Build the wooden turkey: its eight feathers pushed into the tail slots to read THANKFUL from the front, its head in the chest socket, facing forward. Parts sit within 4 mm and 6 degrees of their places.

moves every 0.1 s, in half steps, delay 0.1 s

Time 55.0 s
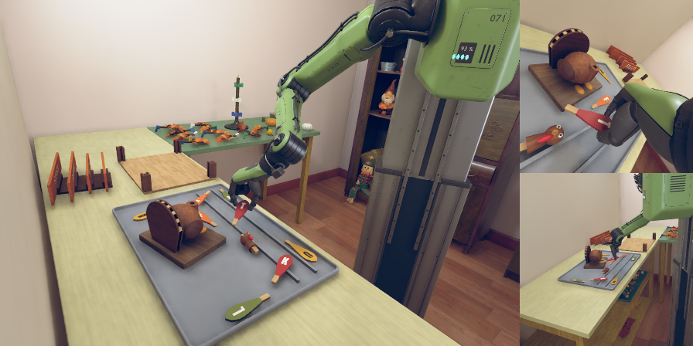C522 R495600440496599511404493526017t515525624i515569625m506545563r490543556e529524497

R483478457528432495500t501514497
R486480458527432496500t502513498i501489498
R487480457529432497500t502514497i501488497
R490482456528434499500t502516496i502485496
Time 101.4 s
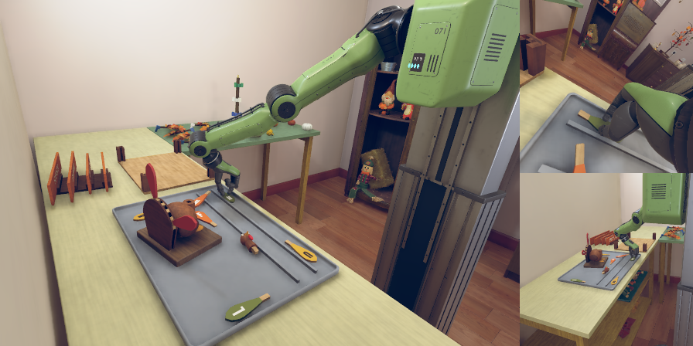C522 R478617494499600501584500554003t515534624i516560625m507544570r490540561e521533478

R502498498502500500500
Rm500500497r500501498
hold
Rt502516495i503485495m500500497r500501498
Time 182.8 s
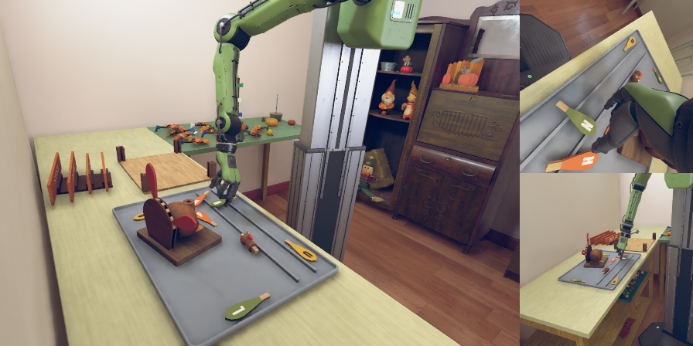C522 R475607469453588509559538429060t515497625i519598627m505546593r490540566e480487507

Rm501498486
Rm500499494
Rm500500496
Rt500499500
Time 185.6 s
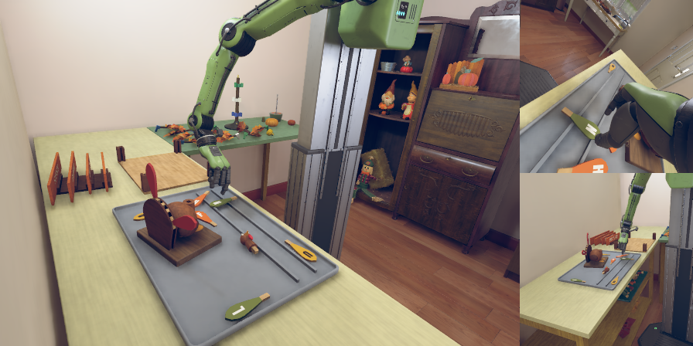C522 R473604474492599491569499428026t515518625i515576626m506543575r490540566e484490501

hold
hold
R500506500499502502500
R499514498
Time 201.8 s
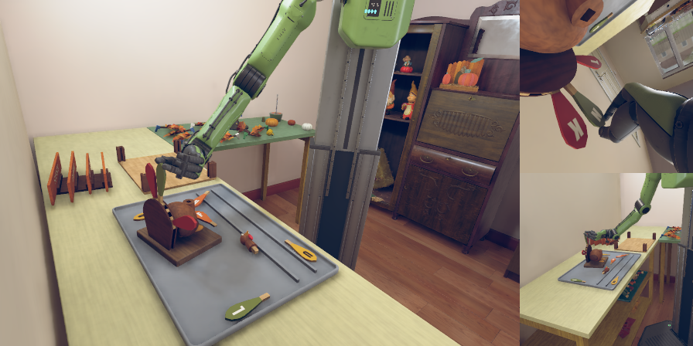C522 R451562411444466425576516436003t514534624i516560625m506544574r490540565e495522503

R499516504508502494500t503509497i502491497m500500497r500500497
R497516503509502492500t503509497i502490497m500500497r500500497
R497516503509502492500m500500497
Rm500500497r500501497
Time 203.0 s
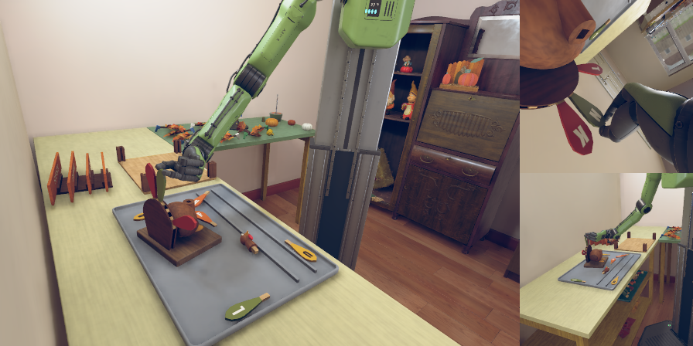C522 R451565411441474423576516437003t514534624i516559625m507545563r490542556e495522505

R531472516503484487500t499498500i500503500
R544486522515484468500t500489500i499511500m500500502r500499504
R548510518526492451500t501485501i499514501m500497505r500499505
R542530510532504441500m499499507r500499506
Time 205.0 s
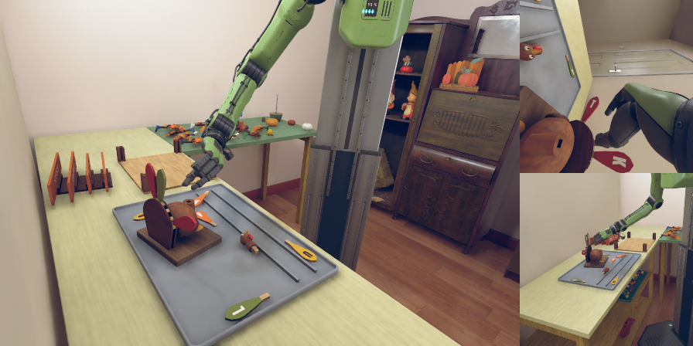C522 R460578428438557446551477417025t515519625i515575625m506543574r490540566e497517534

R499500502 B500500439
R500500500 B500500448
B500500462
R502500496 B500500480
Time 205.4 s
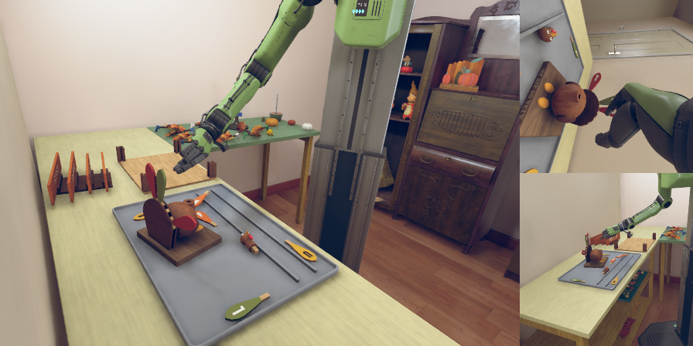C522 R449578449431557456538476410025t515519625i515575625m506543574r490540566e502517546

hold
R502500496
hold
hold
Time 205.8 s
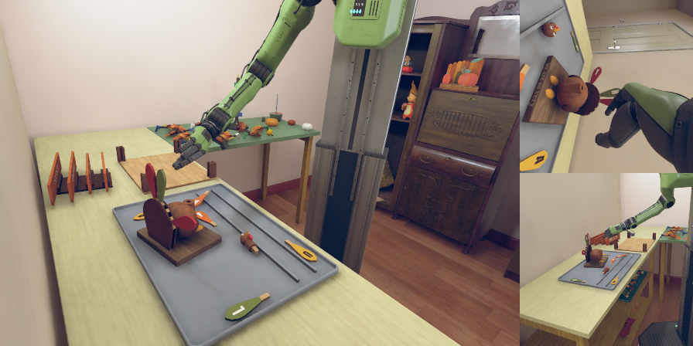C522 R447578453429557458534476409025t515519625i515575625m506543574r490540566e503517548

R500498500
hold
hold
R504506500502506490500
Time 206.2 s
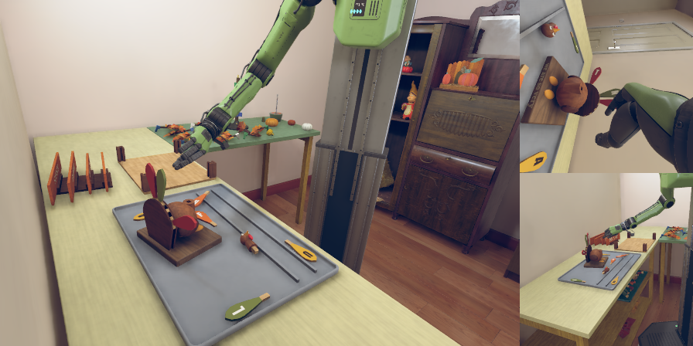C522 R447578453429557458534476409025t515519625i515575625m506543574r490540566e503517548

R510512498503516479500
R514518498504526467500
R518524499505536456500
R522526499505544450500
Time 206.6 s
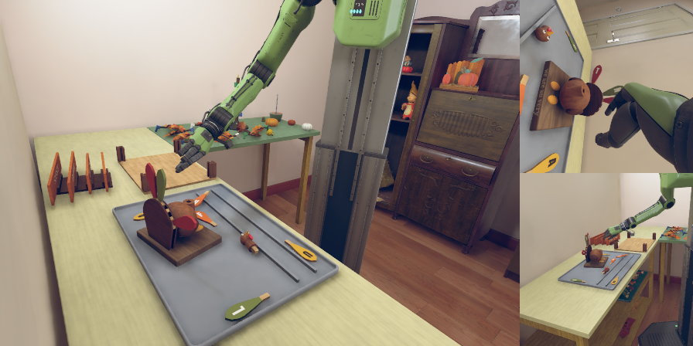C522 R450582453436571470517474405025t515519625i515575625m506543574r490540566e505519547

R523528502505548450500
R524528504504552451500
R526530505504554451500
R526532505504556453500
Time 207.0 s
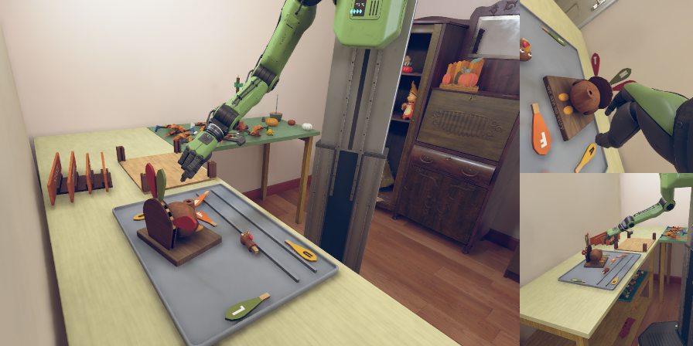C522 R455589455459591492472479406025t515519625i515575625m506543574r490540566e509523543

R525540507504556458500
R521558507504550462500
R517574506503542469500
R509570504502524481500
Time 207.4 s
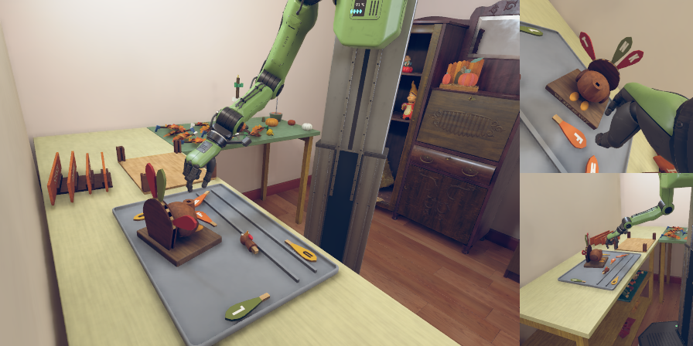C522 R462599456488599504435495424025t515519625i515575625m506543574r490540566e514528534

R504554502500508491500
R499528502
hold
hold
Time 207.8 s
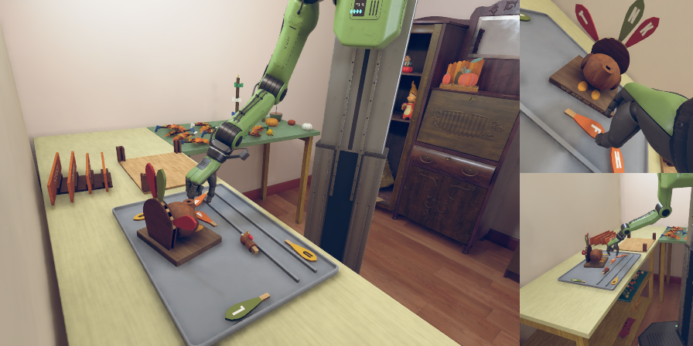C522 R463609457495600505429500429025t515519625i515575625m506543574r490540566e515529530

hold
R500500500500500500500
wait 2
R497520503
R495540506
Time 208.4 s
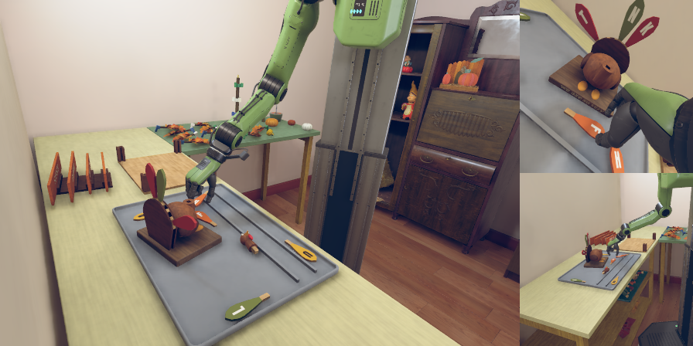C522 R462609457494600505429500429025t515519625i515575625m506543574r490540566e515529529

R496542505
R497532503500500500500
R497518501
R499510502t500505500i500496500
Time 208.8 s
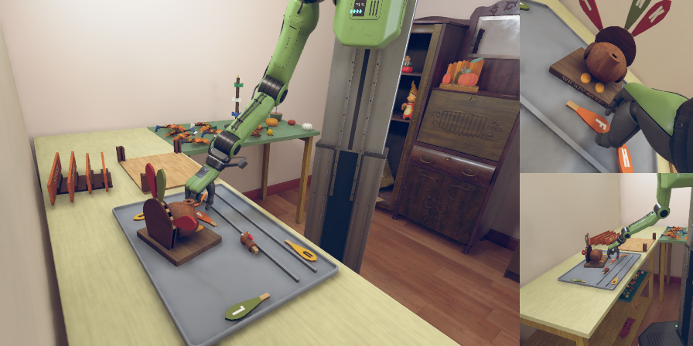C522 R462617458495600505429500429025t515519625i515575625m506543574r490540566e515530525

Rt500513500i500489500
R502502501t500513500i500489500
R500500500t500502499i500496500
Rt501506497i501494498m500500499r500500499
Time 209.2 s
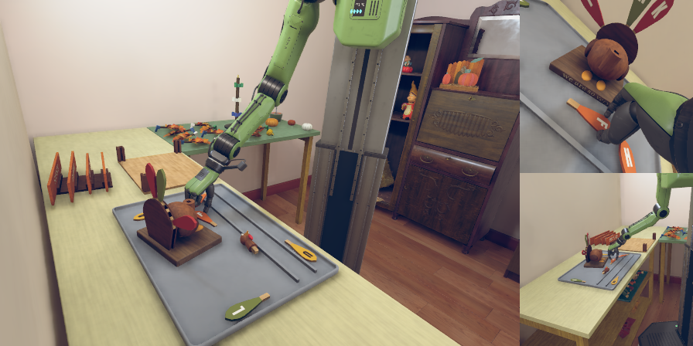C522 R462618458495600505429500429015t514526625i515569626m506543574r490540566e515530525

Rm500500497r500500497
R500500500t501510498i501492498
R500498500m500500497r500500497
R502496501m500500498r500501498
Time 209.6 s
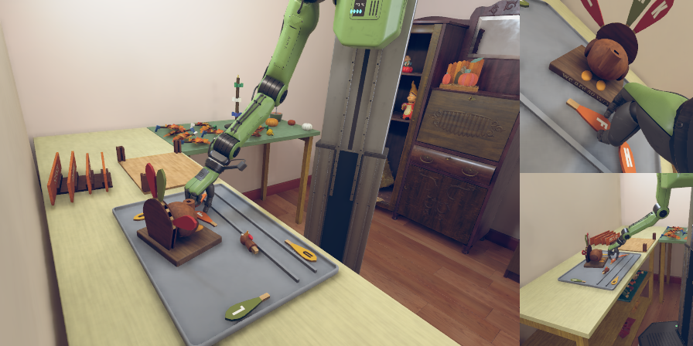C522 R461618458495600505429500429014t515527624i515568625m506543572r490540563e515530525

Rm500501498
R500500500t501505499i501495499m500501498r500500499
R500498500t501506499i501494499r500500498
R500498500t501507498i501493498m500500498
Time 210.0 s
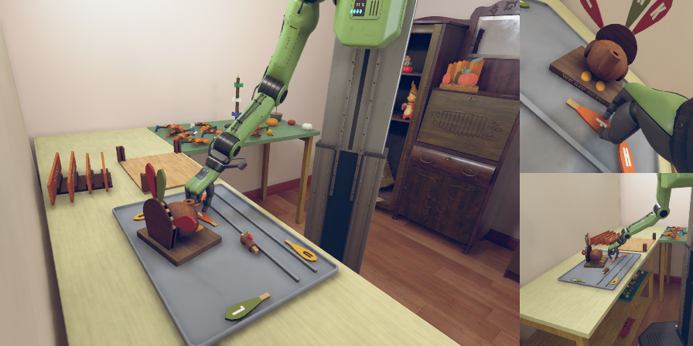C522 R461617458495600505429500429008t515531623i516564624m506544569r490541562e515530526

Rt501508498i501492498m500500498r500501498
Rt501509497i501491497m500500498r500501498
Rt501511497i501490497m500500498
Rt501512496i501488496m500500498r500500498
R500496500t501513496i501487496m500501498r500501498
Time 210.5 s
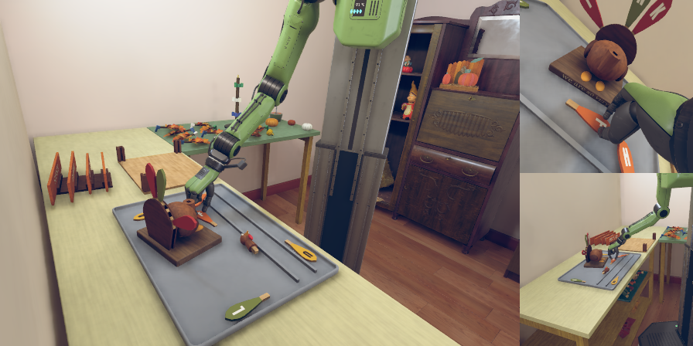C522 R461617458495600505429500429007t515532624i516564625m506544565r490542558e515530526

R501486498t501514496m500501498
R501474498
R498460499500498504500
R490448498499494508500
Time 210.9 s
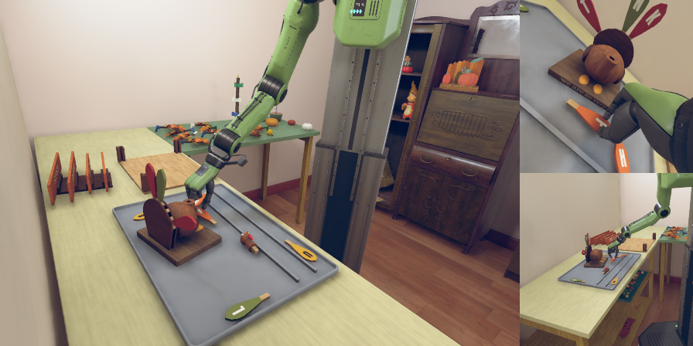C522 R461612458494600505430499429008t515532624i515564625m506545564r490543557e514529529

R476430494495486515500
R462416487492478523500
R449410481489472528500
R442410478488470532500
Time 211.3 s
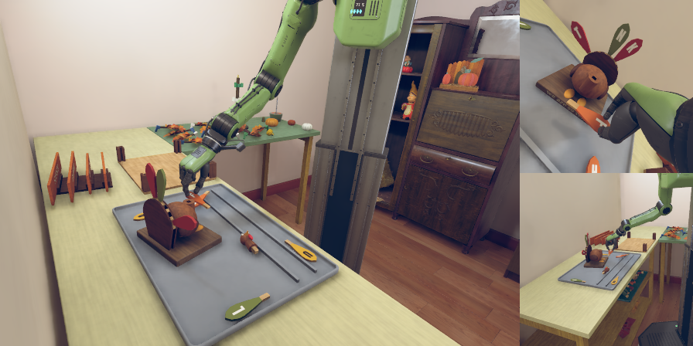C522 R453595455478598498442485420008t515532624i515564625m506545563r490543557e508525537

R436414471488468536500
R432420465487466538500
R430424460486466540500
R431424458487466543500
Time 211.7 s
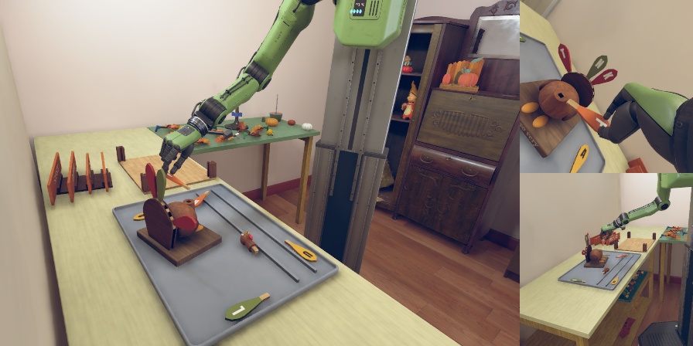C522 R440579449458589483466467412008t515532624i515564625m506545563r490543557e500519540

R435422455486464546500
R440420458485464548500
R450416460483464552500
R462414463484466554500
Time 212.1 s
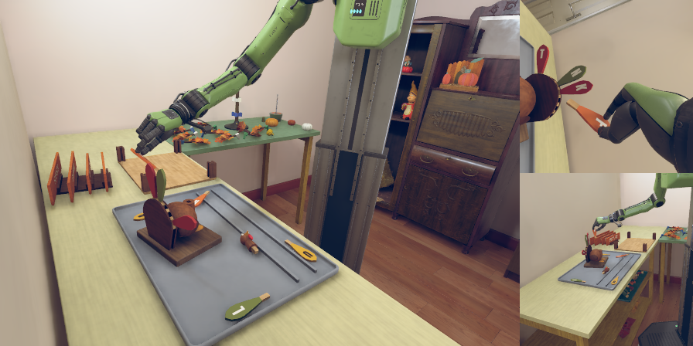C522 R425559438436564458509452413008t515532624i515564625m506545563r490543557e489514537

R476418470482468553500
R487424476482472549500
R494442484485480537500
R498458490490488526500
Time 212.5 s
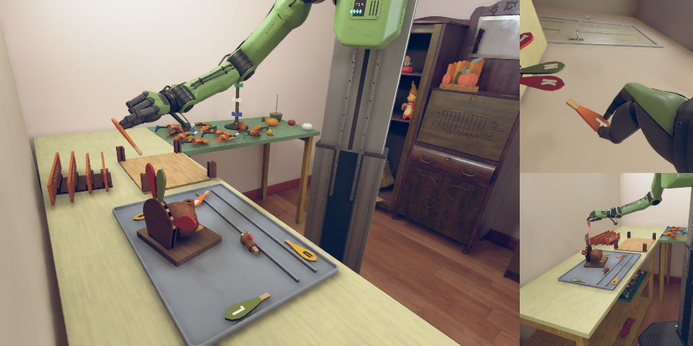C522 R421542432429534438543451424008t515532624i515564625m506545563r490543557e485511535

R500478496494494513500
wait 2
R500500500500500500500
R500502500
R500508500e500508500
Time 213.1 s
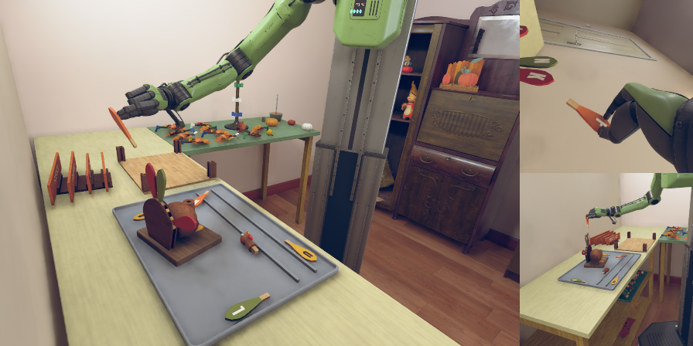C522 R421539431429529435548452426008t515532624i515564625m506545563r490543557e484510534

R503520499e500522500
R501534498e500536500
R500548500e503546497
R498558499e505554494
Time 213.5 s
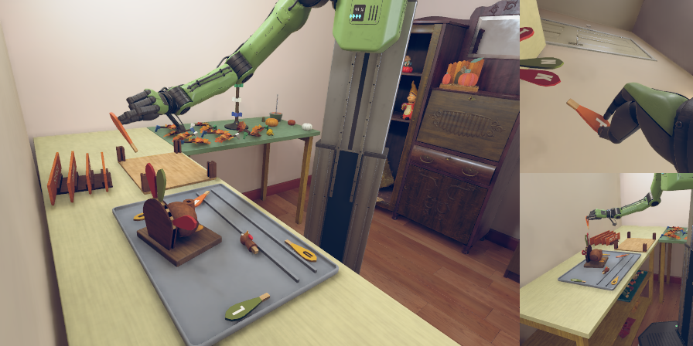C522 R421545432429529435548452426008t515532624i515564625m506545563r490543557e484517534

R501554498e504552495
R501548498e502548496
R501544498e500546500
R498546499e500546500
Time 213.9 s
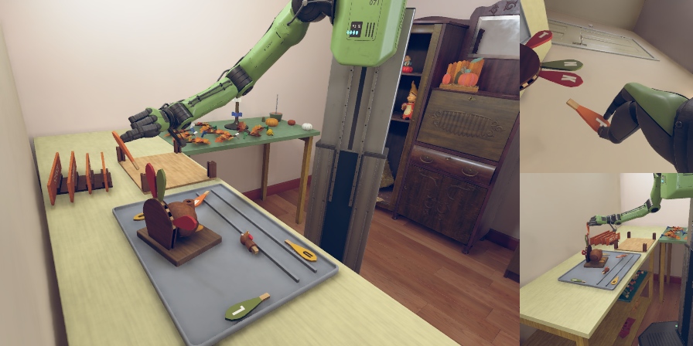C522 R421556432429529436548452426008t515532624i515564625m506545563r490543557e485528534

R498546499e501546498
R498544499e500546500
R501544498e500544500
R501538498e497540503
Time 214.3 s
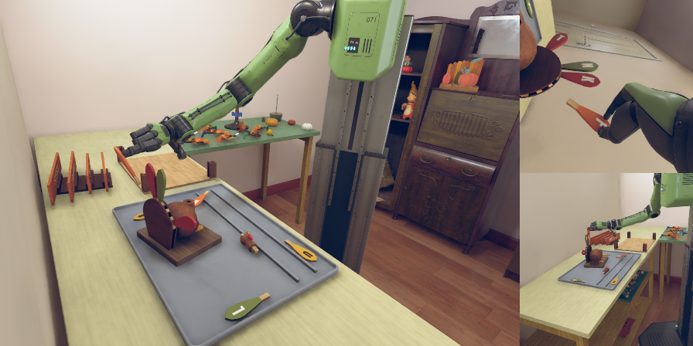C522 R421566432429528436548452426008t515532624i515564625m506545563r490543557e485538534

R501526498e496530505
R500510500
hold
hold
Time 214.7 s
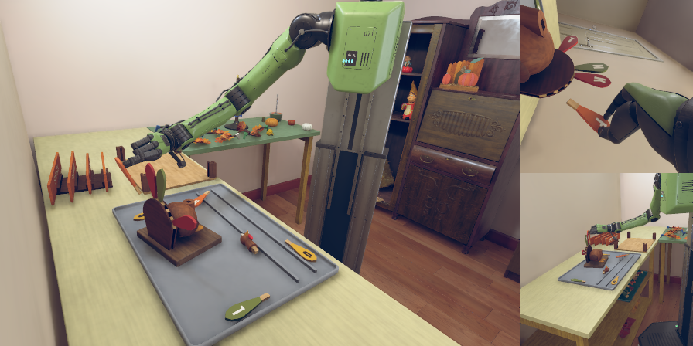C522 R421570431429529435548452426008t515532624i515564625m506545563r490543557e484542534

hold
hold
R502490501496494505500
R505478502492488512500
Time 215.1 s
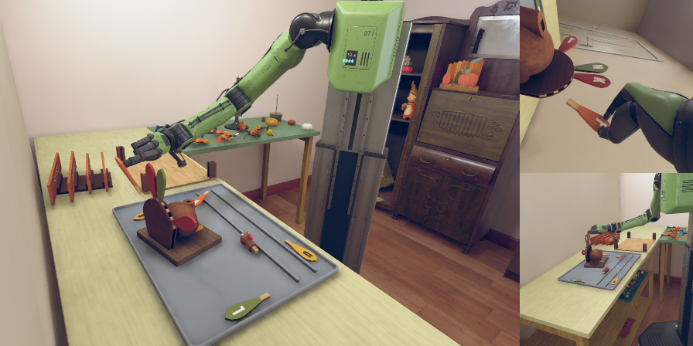C522 R421570431430528435548452427008t515532624i515564625m506545563r490543557e484541534

R511464505486482520500
R519460506481480527500
R533486500478486525500
R544520489476498520500
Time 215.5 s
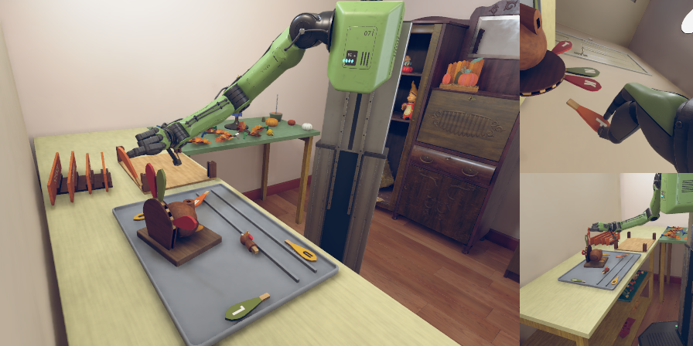C522 R424562432436510424564454439008t515532624i515564625m506545563r490543557e484542533

R541534488481504513500
R527532493489506510500
R512518497496504505500
hold
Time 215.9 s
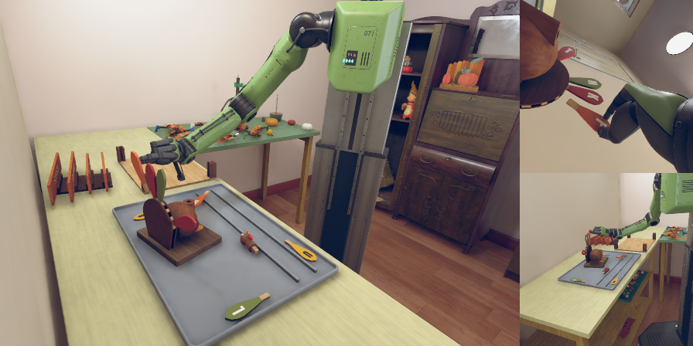C522 R431568430433495426567453443008t515532624i515564625m506545563r490543557e490549528

hold
hold
hold
R509502500500502504500
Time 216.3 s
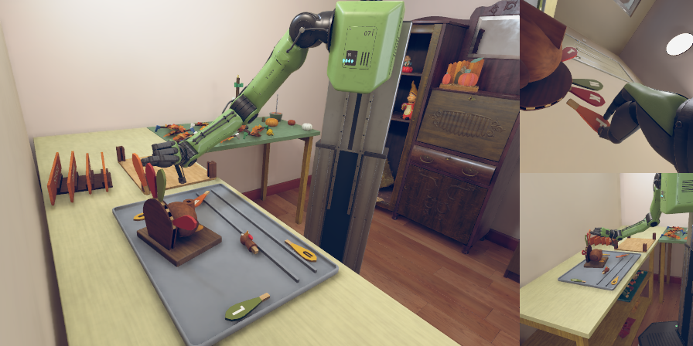C522 R431568430433495426567453443008t515532624i515564625m506545563r490543557e490549528

R515504500500502509500
R513506499501502507500
R506504501500502504500
hold
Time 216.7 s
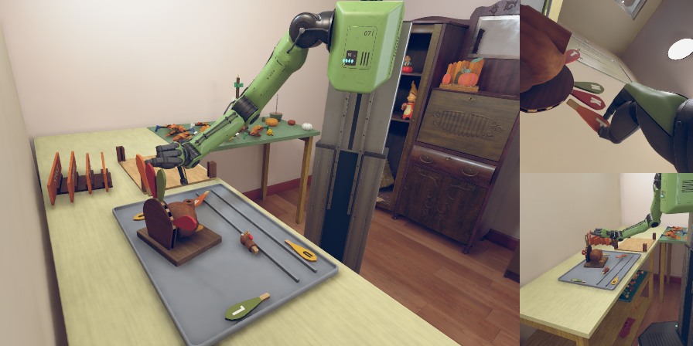C522 R434569430433492427568456442008t515532624i515564625m506545563r490543557e492550529

hold
hold
R503502497497500501500
R504506495497502501500
R506508496497502501500
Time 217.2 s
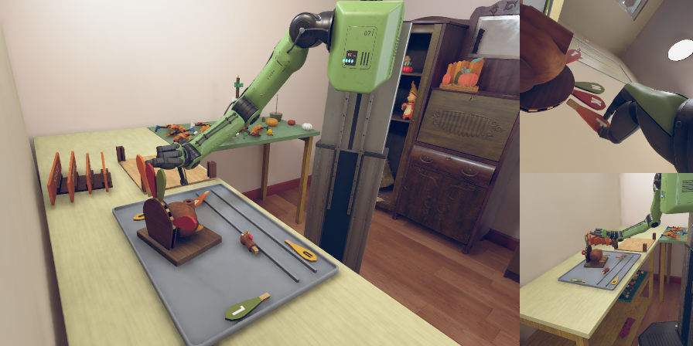C522 R434570430432490427569456442008t515532624i515564625m506545563r490543557e493551527

R505506498497502501500
R503506499
R502504501
R504506500500502500500
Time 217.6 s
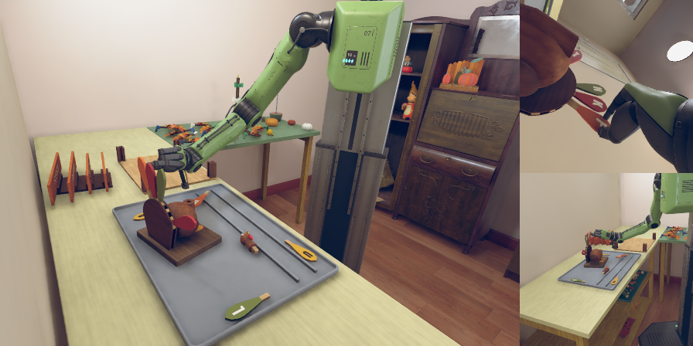C522 R435571430431489428568455442007t515532624i515564625m506545563r490543557e494552526

R504508500499502502500
R503506499
hold
hold
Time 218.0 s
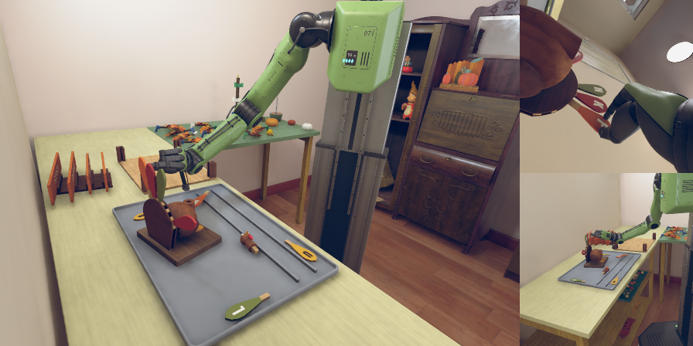C522 R435571430431488429568456442007t513532624i515564625m506545563r490543557e494552526

R500502500498498495500t503511496i502488496
R499500502498496490500t502502499i501497499m500498503r500498503
R499498502500496491500t501488501i499510501m500499508r500499505
Rt500480503i499518503m500499509r500498508
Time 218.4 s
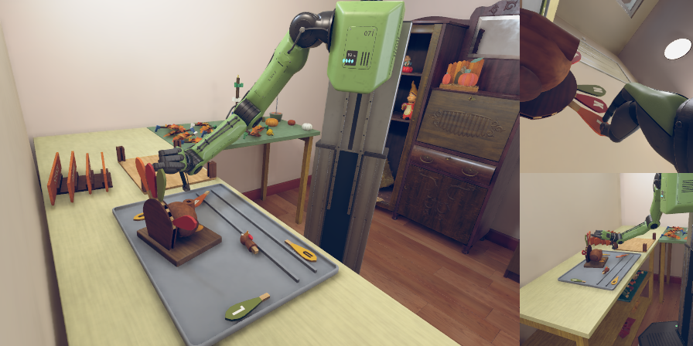C522 R435571430432490427567452444004t515534623i516562624m507543567r490542559e494552526

Ri499512502m500500507r500499507
R500500500m500500502r500499504
R495500496497502501500m500500502
R492498490494504504500
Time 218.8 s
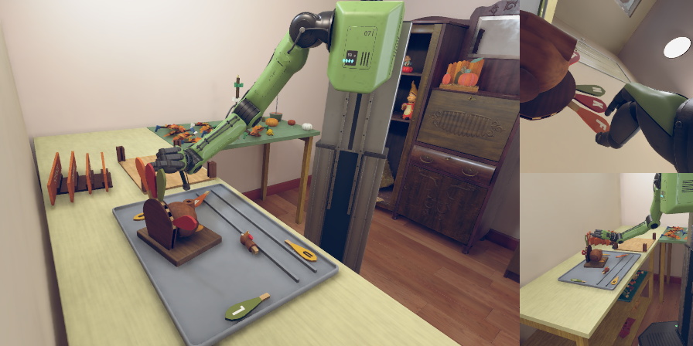C522 R435571430432490427567452444024t515520624i515574626m507543573r490540566e494552525

R489498486493506506500
R489498486492506507500t500505500i500494499
R493498490493504506500t500511500
R497500497496502505500t500505500i500494500
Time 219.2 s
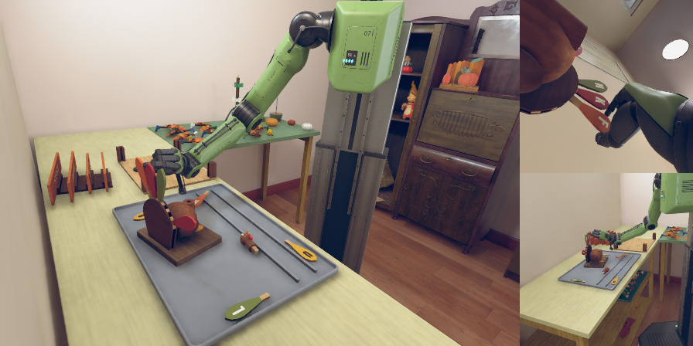C522 R432571427430483431567451444018t515524624i515571625m507543575r490540566e494553519

R498502499498502504500t500499500i500499500
Rt500507498i501491498m500500498r500500499
R501502498497502501500t501516495i502483495m500500497r500500497
R501504498t502523493i503478493m500500497
